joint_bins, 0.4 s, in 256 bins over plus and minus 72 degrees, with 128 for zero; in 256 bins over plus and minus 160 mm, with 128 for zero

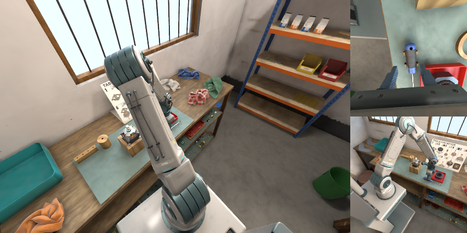R joints 1 40 -32 117 36 33 23, 453 -208 94, -1 -2 -100, 99 15 -1, 50. Torso joints 590. Base. Camera -14 99 781, 53 -43 -73, -63 -77 0

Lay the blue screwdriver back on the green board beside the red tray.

121 113 117 132 116 138 134 117 128 128 128 128
